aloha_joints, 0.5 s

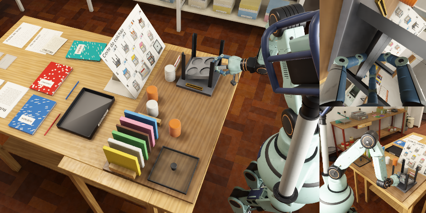R joints 42 32 132 -60 -65 13, 465 -193 104, 89 21 -40, 39 9 92, 26, tips 0 -23 146, 18 9 144, -17 9 145. Torso joints 276. Base. Camera -40 807 1257, 40 -44 -80, -79 -61 -6
[0.734, 0.551, 2.297, -1.043, -1.135, 0.235, 0.18, 0.000, -0.023, 0.146, 0.018, 0.009, 0.144, -0.017, 0.009, 0.145, 0.276, 0.000, 0.000, 0.000]

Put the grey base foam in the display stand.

[0.738, 0.592, 2.295, -1.028, -1.174, 0.191, 0.06, 0.000, -0.020, 0.144, 0.015, 0.009, 0.144, -0.014, 0.008, 0.143, 0.276, 0.000, 0.000, 0.000]
